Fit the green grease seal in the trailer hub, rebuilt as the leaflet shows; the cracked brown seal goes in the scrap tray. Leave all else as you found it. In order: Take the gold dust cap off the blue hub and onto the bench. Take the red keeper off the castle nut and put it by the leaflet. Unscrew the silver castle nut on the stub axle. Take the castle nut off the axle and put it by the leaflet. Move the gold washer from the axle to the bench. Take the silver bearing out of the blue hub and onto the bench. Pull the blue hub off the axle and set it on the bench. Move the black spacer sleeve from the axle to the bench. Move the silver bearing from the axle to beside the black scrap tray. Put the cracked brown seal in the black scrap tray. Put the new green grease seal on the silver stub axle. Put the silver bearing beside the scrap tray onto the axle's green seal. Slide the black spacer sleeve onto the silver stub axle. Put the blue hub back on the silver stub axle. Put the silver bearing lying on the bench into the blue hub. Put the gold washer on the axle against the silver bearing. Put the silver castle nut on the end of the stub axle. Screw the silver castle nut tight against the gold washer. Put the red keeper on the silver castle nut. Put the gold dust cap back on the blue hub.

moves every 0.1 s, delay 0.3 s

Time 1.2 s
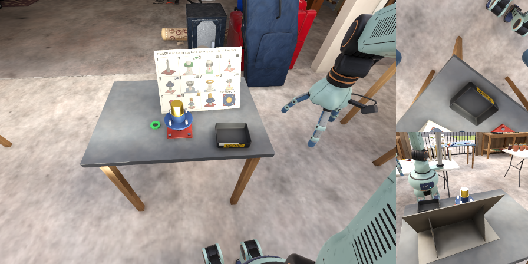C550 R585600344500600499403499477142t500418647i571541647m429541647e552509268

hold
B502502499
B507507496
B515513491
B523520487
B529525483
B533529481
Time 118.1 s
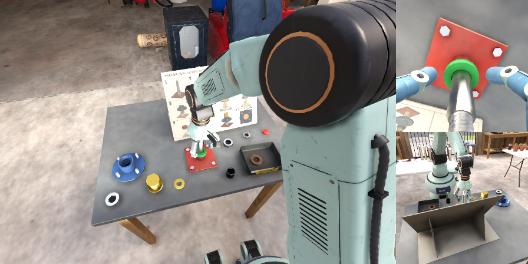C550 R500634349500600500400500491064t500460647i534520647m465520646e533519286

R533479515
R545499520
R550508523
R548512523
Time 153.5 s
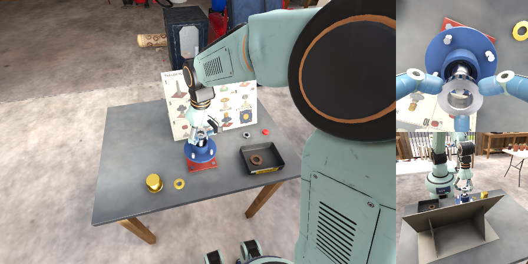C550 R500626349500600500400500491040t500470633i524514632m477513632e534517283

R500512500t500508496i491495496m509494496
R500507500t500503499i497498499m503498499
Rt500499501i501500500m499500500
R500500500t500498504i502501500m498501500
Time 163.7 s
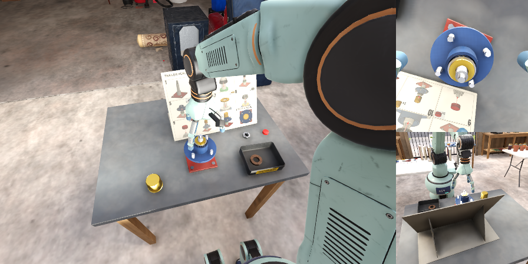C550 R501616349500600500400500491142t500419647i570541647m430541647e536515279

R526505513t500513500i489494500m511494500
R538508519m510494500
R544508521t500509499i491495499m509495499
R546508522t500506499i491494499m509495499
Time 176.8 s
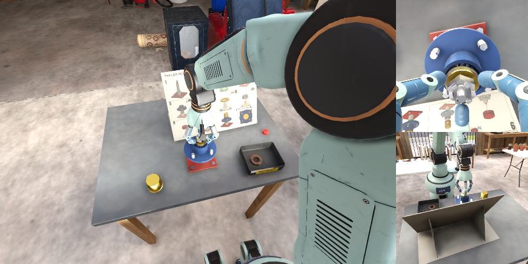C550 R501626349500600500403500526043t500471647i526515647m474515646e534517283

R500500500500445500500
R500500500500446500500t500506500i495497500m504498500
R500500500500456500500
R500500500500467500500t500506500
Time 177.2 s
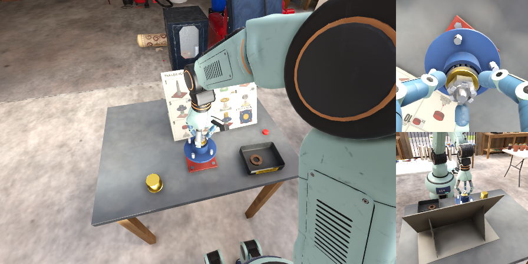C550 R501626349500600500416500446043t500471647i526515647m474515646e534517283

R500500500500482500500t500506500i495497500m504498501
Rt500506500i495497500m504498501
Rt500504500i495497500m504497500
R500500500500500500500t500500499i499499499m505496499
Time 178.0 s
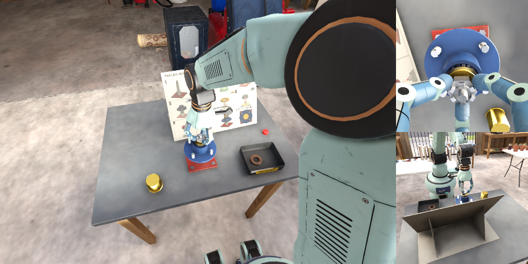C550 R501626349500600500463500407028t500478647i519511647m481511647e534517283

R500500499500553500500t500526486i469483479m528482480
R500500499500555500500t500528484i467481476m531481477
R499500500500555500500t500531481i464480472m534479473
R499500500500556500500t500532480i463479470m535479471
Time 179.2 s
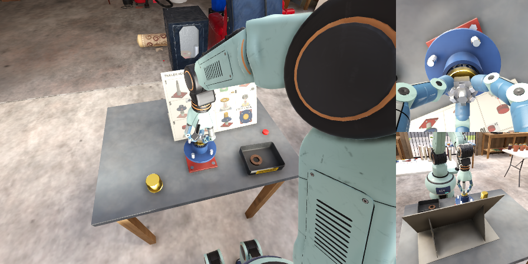C550 R501627349501600499448501586024t500481647i517510646m483511646e534517283

R500500501500555500500
R500499501501555501500
R500499501501556501500
R500500501500556500500
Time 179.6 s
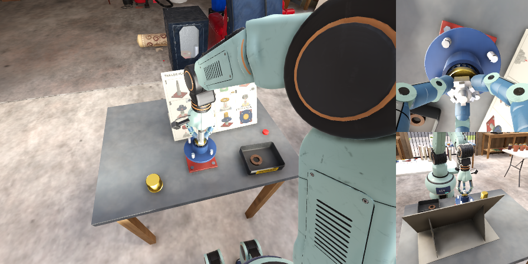C550 R501627349500600499519501598024t500481647i517510646m483511646e534517284

R500499501500556500500
R500499501500556500500
R501500500500556500500
R501499500500555500500
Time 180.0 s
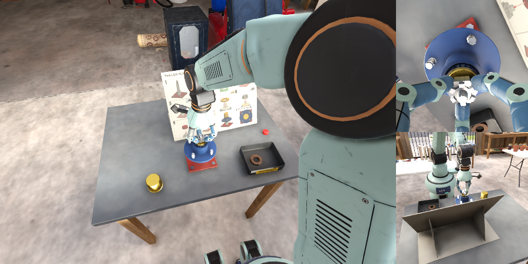C550 R501627349500600500585500552023t500481647i517510646m483511646e534517283

R501499500501555500500
R501500500501554500500t500525487i470483480m528482481
R500499500500545500500t500509496i489494495m510493495
R500499500500532500500t500499500i501500500m499500500
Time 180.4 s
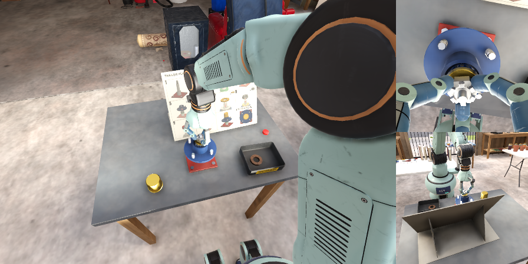C550 R501627349500600500596500472024t500481647i517510646m483511646e534517283

R500500500500518500500t500497500i503501500m498502500
Rt500495500i504502500m496502500
Rt500491499i507505499m492504499
Rm493503500
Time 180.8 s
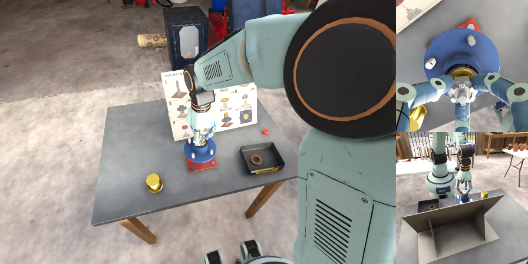C550 R501627349500600500562500422028t500479647i520511647m481512647e534517283

Rt500495500i504503500m496502500
R500500500500496500500t500499500i501501500
R500500500500477500500
R500500500500456500500
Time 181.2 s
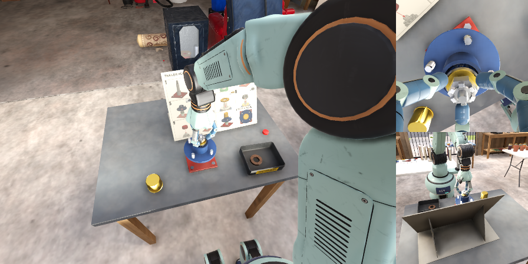C550 R501627349500600500562500421044t500470646i526515646m474515646e534517283

R500500500500447500500
R500500500500445500500
R501500500500445500500
R501500500500445500500
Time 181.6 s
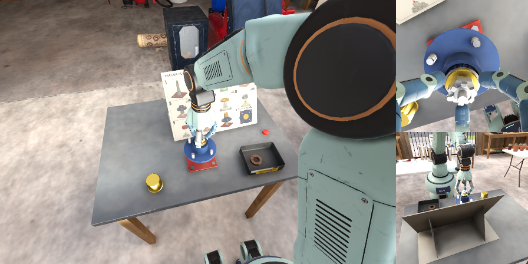C550 R501627349500600500590500456044t500470646i526515646m474515646e534517283

R500500500500444500500
R500500500500444500500
R500500500500444499500
R500500500500445499500
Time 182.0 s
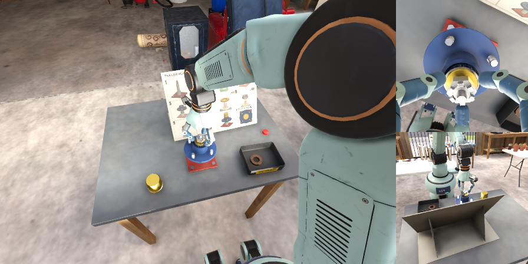C550 R501627349500600500593500536044t500470646i526515646m474515646e534517283

R500500500500445500500
R500500500500445500500
R500500500500445500500
R500500500500444500500
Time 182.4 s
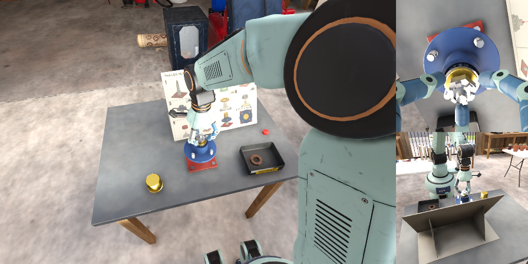C550 R501627349500600500535500594044t500470646i526515646m474515646e534517283

R500500500500444500500
R500500500500445499500
R500500500500445499500
R500500500500445500500
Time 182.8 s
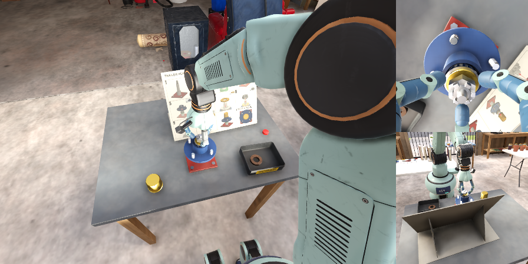C550 R501627349500600500445500583044t500470646i526515646m474515646e534517283

R500500500500445500500
R500500500500445500500
R499500500500444499500
R500500500500445499500
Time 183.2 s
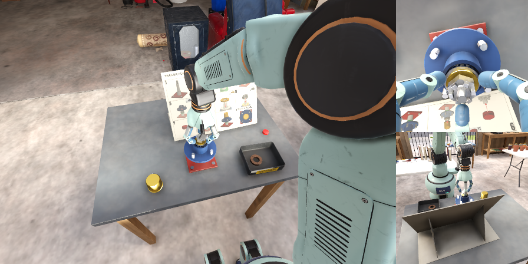C550 R501627349500600500403500526044t500470646i526515646m474515646e534517283

R500500500500444500500
R500500500500446500500t500505500i497497500m504497500
R500500500501455500500
R500500500500467500500i496498500
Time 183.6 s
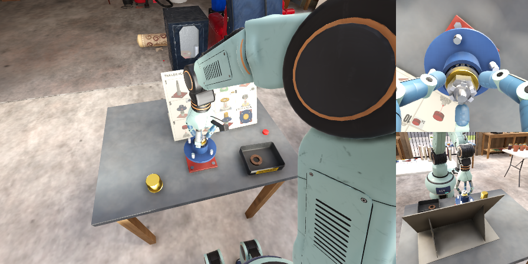C550 R501627349500600500416500446044t500470646i526515646m474515646e534517283

R500500500500483500500t500505500i496498500m504498500
R500500500500494500500i496498500m504498500
Rt500505500i496498500m504498500
Rt500505500i496498500m504498500
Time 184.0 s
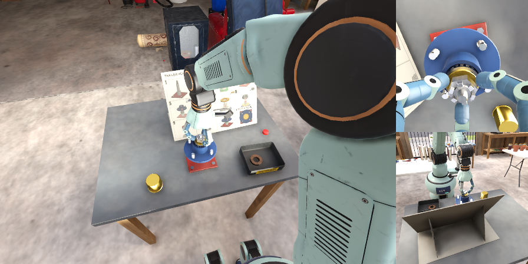C550 R501627349500600500461500408035t500475646i522513646m478512646e534517283

R500500500500504500500t500499500i499499500m501500500
R500500500500524500500t500511495i486492493m514492493
R500500500500545500500t500523488i473484482m527484482
R500500500500553500500t500531481i464480471m536478471
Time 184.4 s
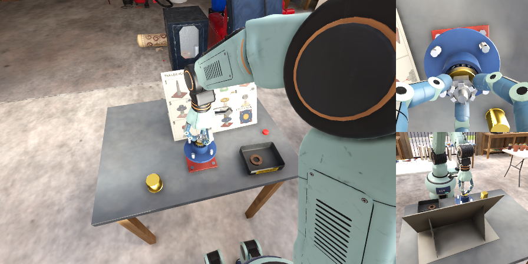C550 R501627349500600500461500408028t500479647i520511647m481511647e534517283

R500500500500555500500i465481472
R500500500500556500500i465481473m534479472
R500499500500556501500
R499499500500556501500m533478472
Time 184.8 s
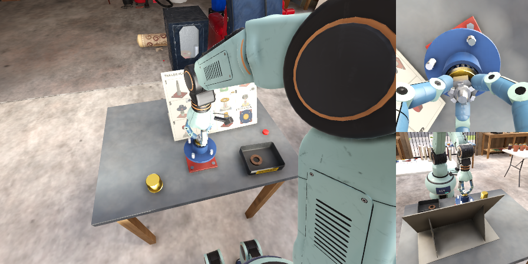C550 R501627349500600500414500449024t500481646i518510645m483511646e534517283

R499499500500555500500
R499499500500555500500
R499499500500555501500
R500499500500555501500
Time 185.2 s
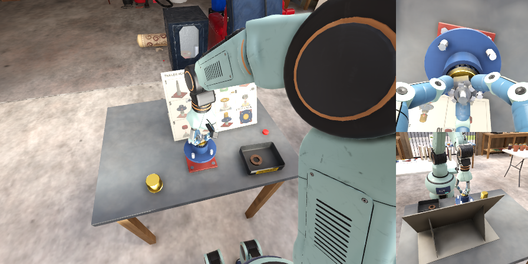C550 R501627349500600500405500530024t500481646i518510645m483511646e534517283

R500499500500555501500
R499499500500556500500
R500499501500556500500
R500499501500555501500
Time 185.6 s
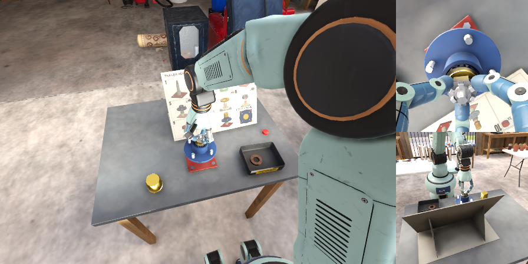C550 R501627349500600500458500591024t500481646i518510645m483510646e534517283

R500499500500556501500
R500499501500556500500
R500499501500555500500
R500499500501556500500
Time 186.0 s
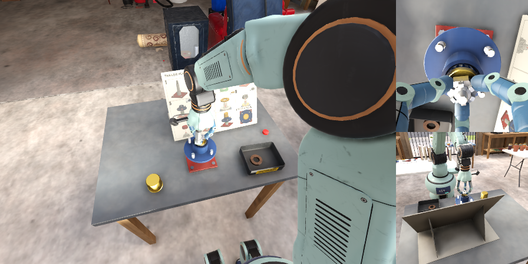C550 R501627349500600500548500587024t500481646i518510645m483510646e534517283

R500499500501555500500
R500499500500556501500
R500499500500555501500
R500499500500555500500
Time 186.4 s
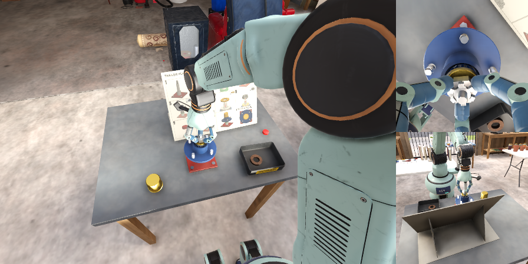C550 R501627349500600500594500533024t500481646i517510645m483510646e534517283

R500499500500554500500t500522488i473485482m527483481
R500499500500545500500t500508496i490494495m510493495
R500499500500533500500t500499500i501500500m499500500
R500500500500518500500t500497500i502502500m498501500
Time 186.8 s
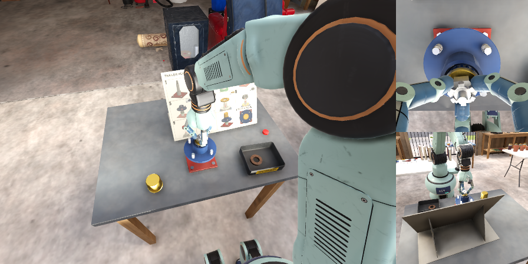C550 R501627349500600500588500453024t500481646i517510645m483510646e534517283

Rt500496500i504502500m496502500
Rt500492500i506504500m493503500
Ri506504500m493504500
Ri504502500m496502500
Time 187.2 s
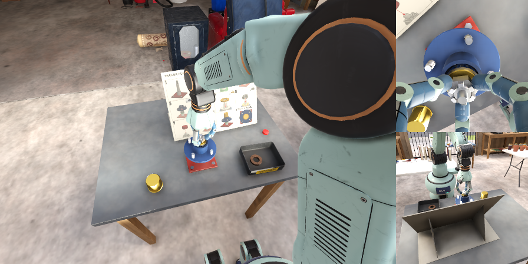C550 R501627349500600500562500421030t500477646i520512646m480512646e534517284

R500500500500496500500
R500500500500477500500
R500500500501456500500
R500500500501446500500
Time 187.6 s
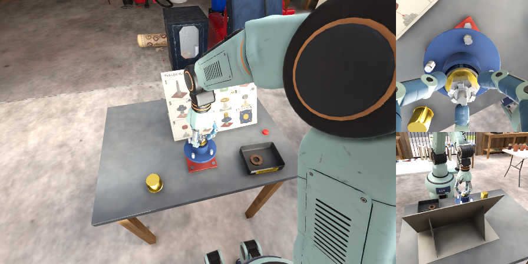C550 R501627349500600500562500422043t500471646i526515646m474515646e534517284

R500500500500444499500
R500500500500445499500
R500500500500444500500i500500501
R500500500500445500500
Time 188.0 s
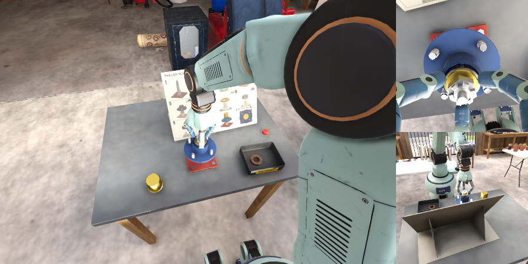C550 R501627349500600500599500485043t500470646i526514646m474515646e534517283

R500500500500445500500
R500500500500445500500
R500500500500445499500
R500500500500444499500
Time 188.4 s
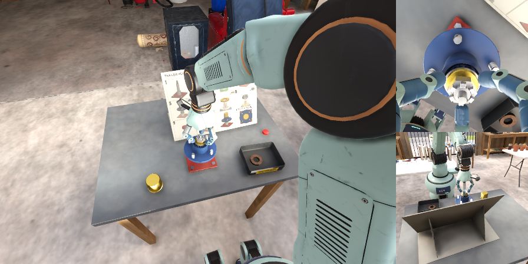C550 R501627349500600500583500555044t500470646i526515647m474515646e534517283

R500500500500444500500
R500500500500445500500
R500500500500444500500
R500500500500445499500
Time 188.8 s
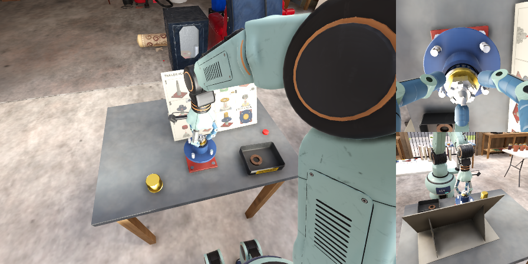C550 R501627349500600500515500599043t500470646i526514647m474515646e534517283

R500500500500445499500
R500500500500444500500
R500500500500445500500
R500500500500445499500
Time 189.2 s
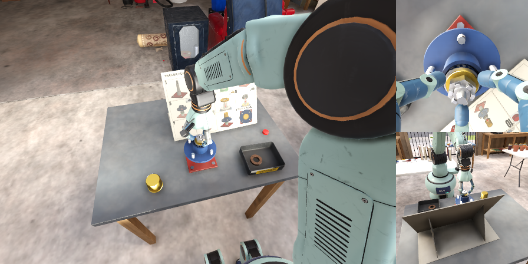C550 R501627349500600500429500570043t500470646i526514647m474515646e534517283

R500500500500445499500
R500500500500445500500
R500500500500445500500
R500500500500444500500
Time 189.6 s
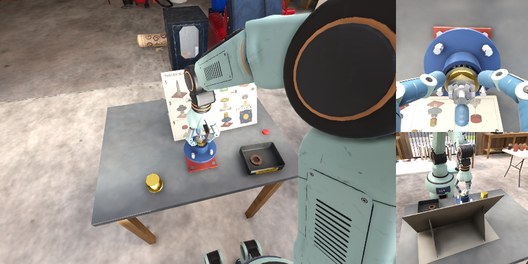C550 R501627349500600500400500505043t500470646i526514647m474515646e534517283

R500500500500446499500t500504500i495498499m504498500
R500500500500455499500
R500500500500467500500i495498500
R500500500500482500500t500504500i496498500m504498500
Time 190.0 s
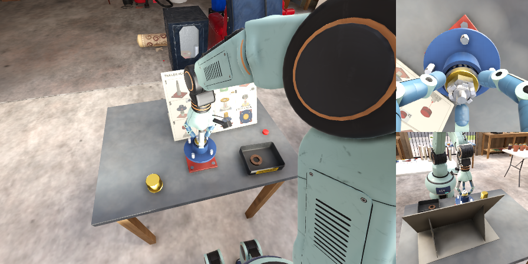C550 R501627349500600500429500430043t500470646i526514647m474515646e534517284

Rt500504500i497498500m504498500
Rt500504500i496497500m504498500
Rt500504500i496497500m504498500
R500500500500504500500t500499500i501500500m504498500
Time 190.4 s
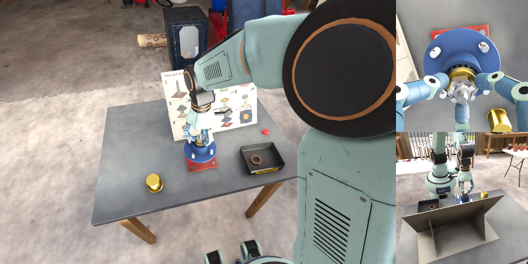C550 R501627349501600500463500407031t500476646i520512646m480512646e534517284

R500500500500523501500t500510496i486492493m513492494
R500500500500544501500t500522488i472484481m526484482
R501500500500554500500t500528484i465481474m532480475
R500500500500555500500t500529483i464481472m534480472
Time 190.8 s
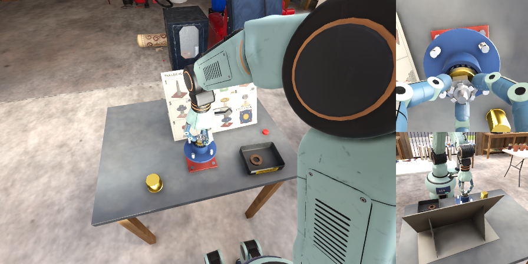C550 R501627349500600500450500413028t500478646i520510647m482511647e534517284

R500499500500556500500
R500499500500555500500
R500499500500556500500m534480472
R500499500500555501500
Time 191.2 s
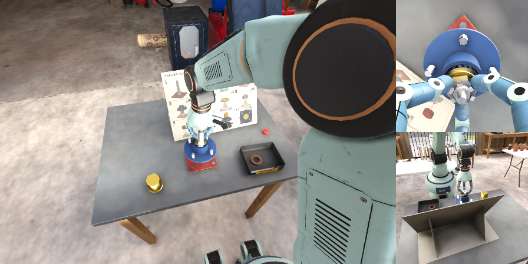C550 R501627349500600500405500467024t500480645i517510646m483510646e534517283

R500499500500555501500
R500499500500556500500
R500499500500556500500
R500499500500555501500
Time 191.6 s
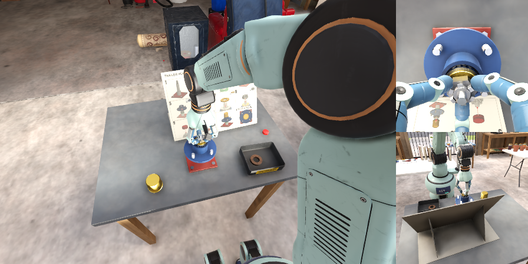C550 R501627349500600500412500548024t500480645i517510646m483510646e534517283

R500499500500555501500
R500499500500556500500
R500499500500556500500
R500499500500555501500
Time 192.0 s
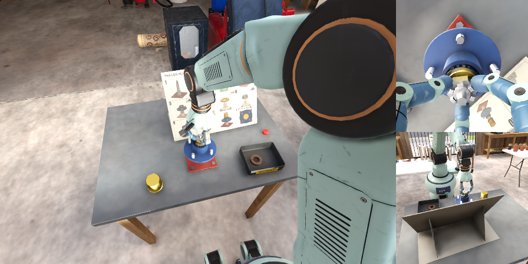C550 R501627349500600500477500597024t500480645i517510646m483510646e534517283

R500499500500556501500
R500499500500555500500
R500499500500555500500
R500499500500556500500
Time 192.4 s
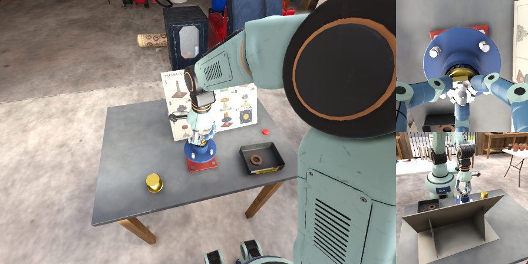C550 R501627349500600500565500576024t500480645i517510646m483510646e534517284

R500499500500556500500
R500499500500555500500
R500499500501555500500
R500499500501554500500t500521489i473484482m527484481
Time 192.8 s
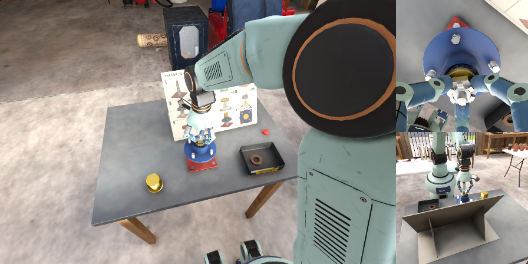C550 R501627349500600500600500501024t500480645i517510646m483510646e534517284

R500499500500544501500t500508497i490494495m510494495
R500499500500533501500t500499500i501500500m499500500
R500499500500518500500t500497500i502502500m497501500
Rt500495500i504502500m496502500
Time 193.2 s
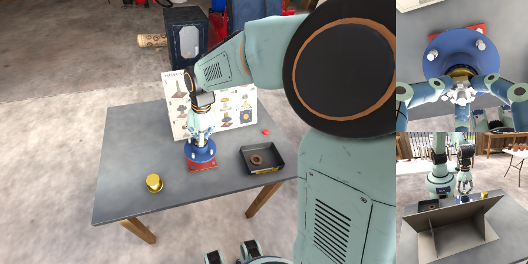C550 R501627349500600500578500437024t500480645i517510646m483510646e534517284

Rt500493500i506504500m493504500
R500500500500500500500i506504500
Ri504502500m496502500
R500500500500496500500
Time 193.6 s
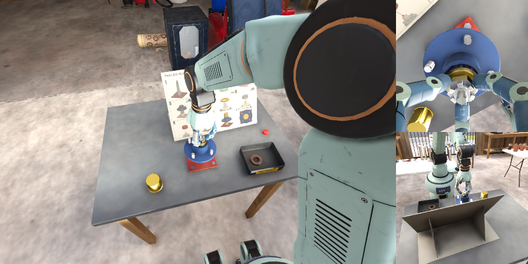C550 R501627349500600500562500421035t500474646i522512646m478513646e534517283

R500500500500477500500
R500500500500458500500
R500500500500449499500
R500500500500447499500
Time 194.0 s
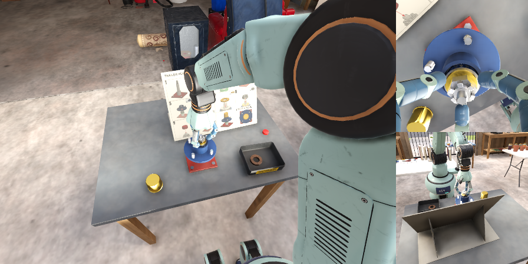C550 R501627349500600500567500426043t500471646i525515646m474515646e534517283

R500501500500445500500
R500501500500446500500
R500500500500446500500
R500499500500447500500
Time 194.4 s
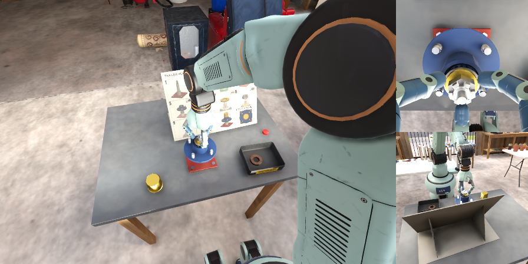C550 R501627349500600500600500493043t500471646i525514646m474515646e534517283

R500500500500447500500
R500500500500446500500
R500500500500447500500
R500500500500447499500
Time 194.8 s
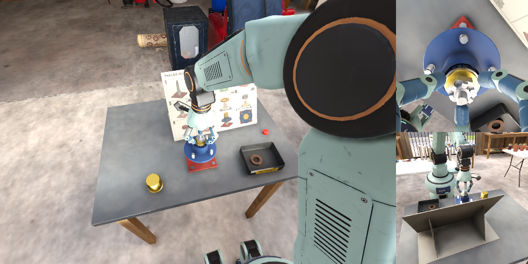C550 R501627349500600500574500567043t500471646i525514646m474515646e534517283

R500500500500446499500
R500500500500446500500
R500500500500447500500
R500500500500447500500
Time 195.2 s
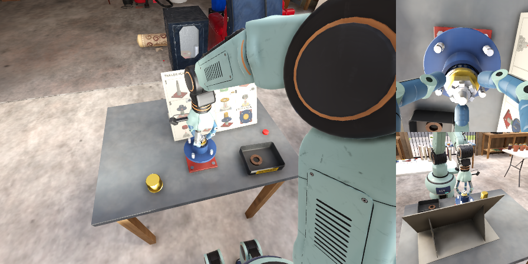C550 R501627349500600500502500600043t500471646i525514646m474515646e534517283

R500500500500446500500
R500500501500446499500
R500500500500447499500
R500500500500450500500t500503500i496498500m504498500
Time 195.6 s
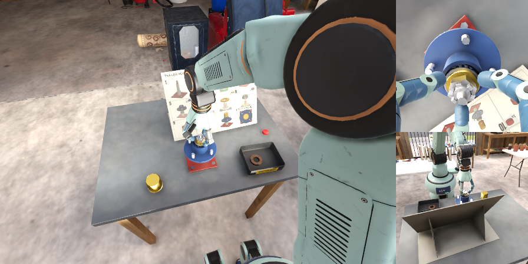C550 R501627349500600500429500570043t500471646i525514646m474515646e534517283

R500500500500461500500
R500500500500476500500t500503500
R500500500500488500500t500503500i496498500m504498500
Rt500503500i496498500m504498500
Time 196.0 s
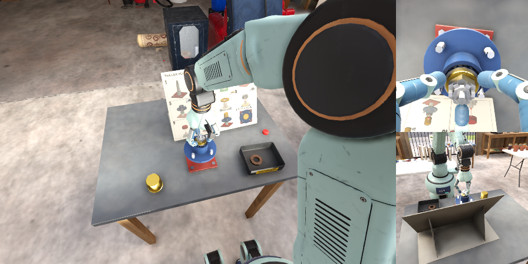C550 R501627349500600500400500502040t500472646i524514646m476514646e534517284

Rt500503500m504498500
Rt500503501i496498500m504498500
Rt500503501i501500500m499500500
R500500500500504500500t500504501m499500500
